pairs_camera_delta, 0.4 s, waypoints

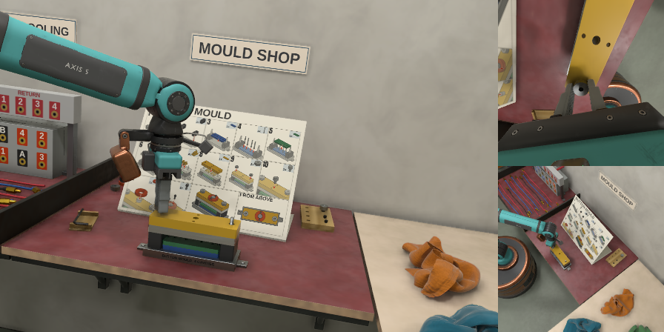R -187 81 965, -12 96 25, 37 27 -89, 26. Base. Camera 444, 11 -96 -24

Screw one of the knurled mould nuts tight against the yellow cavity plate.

position x=+0 y=+0 z=+0 rotation rx=-4.8 ry=+39.8 rz=+10.2 grip=-26 | base forward=+0 left=+0 turn_left=+0.0
